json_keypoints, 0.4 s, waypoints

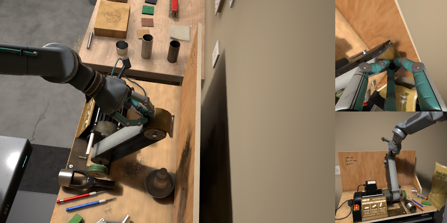R 593 146 364, 78 0 -63, 32 -86 39, 10, tips 0 -11 146, 14 8 147, -10 5 146. Camera 604 -270 1015, 6 55 -83, 99 8 12
{"arm": {"points": [499.1, 146.2, 439.3, 587.8, 159.1, 358.1, 597.2, 133.3, 369.9], "thumb": [0.0, -11.3, 145.8], "index": [14.1, 7.6, 146.6], "middle": [-10.4, 5.0, 145.9]}}

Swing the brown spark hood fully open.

{"arm": {"points": [523.1, 147.8, 463.2, 614.3, 156.7, 385.1, 620.5, 139.4, 392.9], "thumb": [0.0, -1.9, 141.0], "index": [-0.4, 0.0, 139.1], "middle": [3.4, -0.7, 138.1]}}
